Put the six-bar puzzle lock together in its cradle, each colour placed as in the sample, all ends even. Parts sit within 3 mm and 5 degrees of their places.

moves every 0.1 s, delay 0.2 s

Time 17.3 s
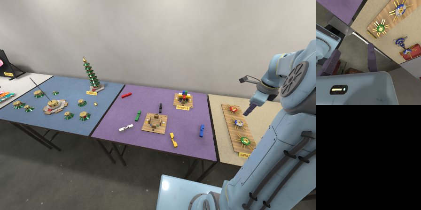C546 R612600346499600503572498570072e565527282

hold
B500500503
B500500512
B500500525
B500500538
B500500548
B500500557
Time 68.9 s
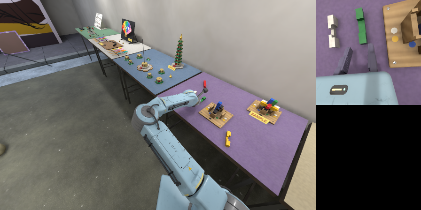C546 R578649403558564550565500424040e489598326

R504513505
R503510504
R502508503
R500505502
R500501501
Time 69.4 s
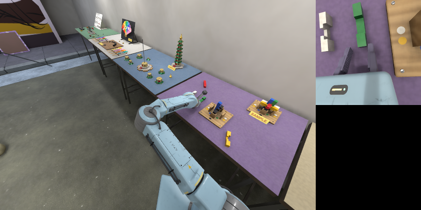C546 R580655406559564550565500424040e491602328

R500501501
R500501501500500500497
hold
R500501500500500500461
hold
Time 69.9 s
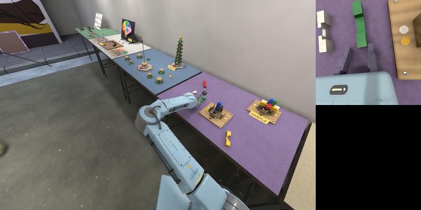C546 R580656406559564550565500424037e491603329

hold
hold
hold
hold
hold
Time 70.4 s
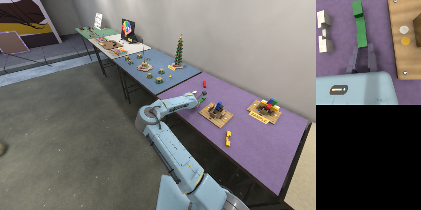C546 R580656406559564550565501424019e491603329

hold
R500497500
R500492500
R500480498499500500500
R499469496498499500500e499482494
R499458491495497499500
R499451486491495499500
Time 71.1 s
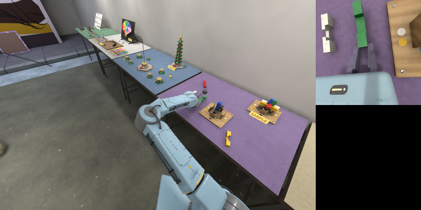C546 R580652406558564549565500424018e491600328

R501446482487492499500
R504447480485490499500
R507447477483488499500
R510449475481487499500
R515451472480484500500
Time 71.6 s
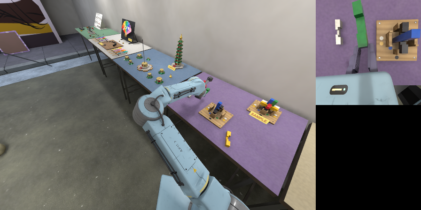C546 R581623397553573543575484436018e496573319

R520457469479482501500
R526463466477479502500
R531470464474476503500
R536484465474473505500
R538499468474470506500
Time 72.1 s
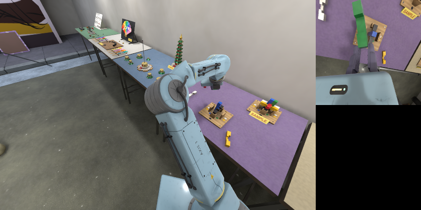C546 R591600380539588527591466476018e517547308

R538514475476469508500
R535525482478470510500
R531536491480472510500
R524542499484476510500
R516536504489483508500
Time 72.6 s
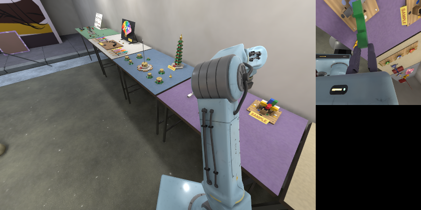C546 R610605366518598500589484542018e545543313

R510525504494490505500
R504512503498495502500
R501504502
hold
hold
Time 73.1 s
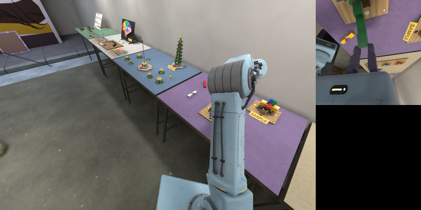C546 R617619368509599489578500562018e553549320

hold
R499501501498501499500
R498502503495501497500
R494502508490500492500
R491502512485500488500
R488503515482500486500
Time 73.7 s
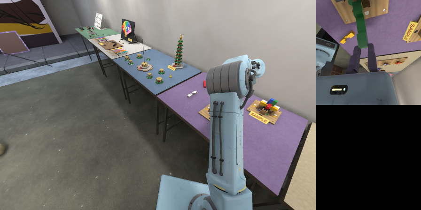C546 R616619369512598484579500562018e551552324

R489505515482500486500
R490508513485500488500
R492511510488500490500
R495515506491500493500
R497517504495500496500
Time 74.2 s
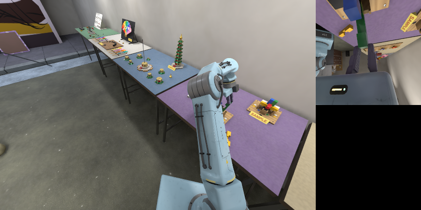C546 R611621375533585458578500562018e543566335

R498514502
R499509501499499500500
R500505500
R500502500500500500500
hold
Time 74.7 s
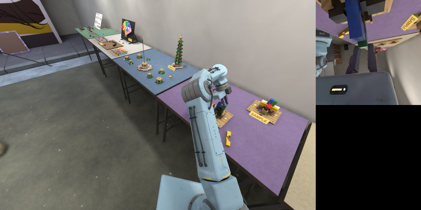C546 R609629378539578451578500563018e541574339

hold
hold
R500502500
R500504501
R500504501
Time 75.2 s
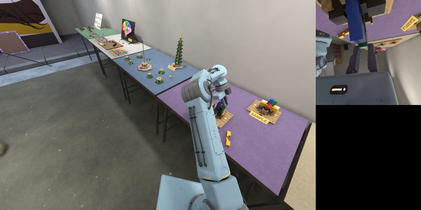C546 R609629377539578451578500562018e541574339

R499502501
R498501502
R498501503
R498501504501501500500
R497500504501501500500
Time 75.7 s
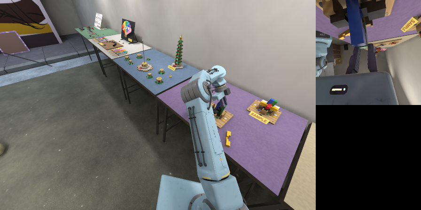C546 R609630378539577451578500562018e540575340

R497500503
R497500503
R498500503
R499500502
R499500501
